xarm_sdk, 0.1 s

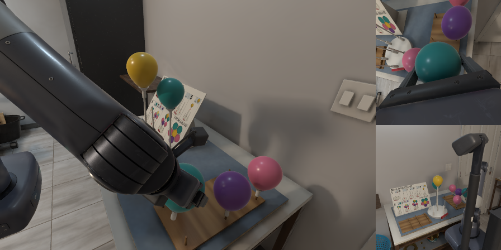R 480 -305 1045, 54 32 -78, 39 -92 -11, 98. Base. Camera 321 -548 1340, 50 74 -45, 84 -54 5
arm.set_servo_cartesian([479.6, -305.0, 1044.7, -172.3, -38.0, 18.0])
arm.set_gripper_position(757)
base.move(0.0, 0.0, 0.0)

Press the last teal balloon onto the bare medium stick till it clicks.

arm.set_servo_cartesian([462.1, -261.2, 1080.1, -174.1, -29.7, 9.5])
arm.set_gripper_position(710)
base.move(-0.1, 0.0, 0.0)
